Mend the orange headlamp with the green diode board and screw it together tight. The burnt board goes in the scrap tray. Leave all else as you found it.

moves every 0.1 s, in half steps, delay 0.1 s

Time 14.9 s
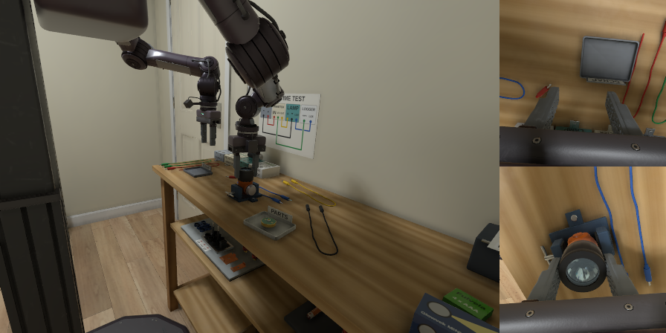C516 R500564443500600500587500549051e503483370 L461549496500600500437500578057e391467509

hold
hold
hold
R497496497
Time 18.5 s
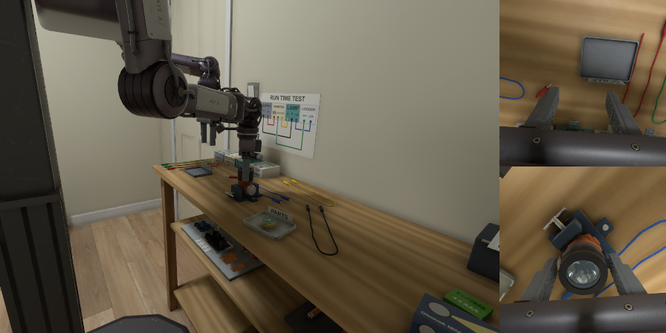C516 R500565443500600500520500598063e458501364 L461549496500600500437500578057e391467509

R500498497500606500500
R500500497500598500500e500500516
R499498498500582497475
R500498497500550497500
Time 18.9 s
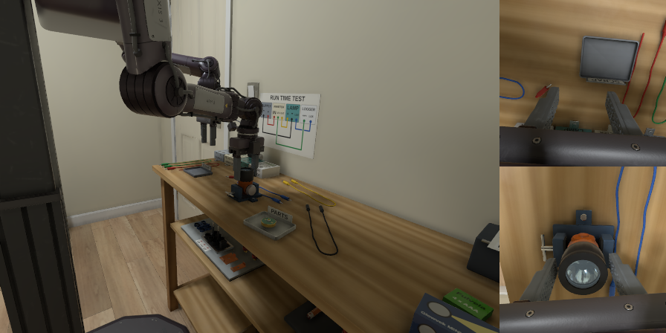C516 R500565444499600500578500562063e458501367 L461549496500600500437500578057e391467509

R500498497500518500500
hold
R500500497500496500500
R500500497500480500500
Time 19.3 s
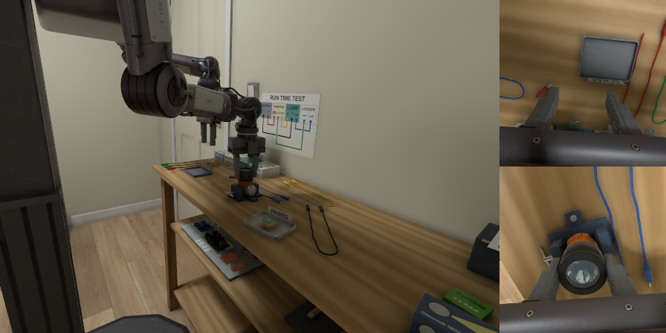C516 R500565444501600500591500542051e458501368 L461549496500600500437500578057e391467509

R500500497500458500500
R500498497500430500500
R500498497500406500500
R499498496500396500500
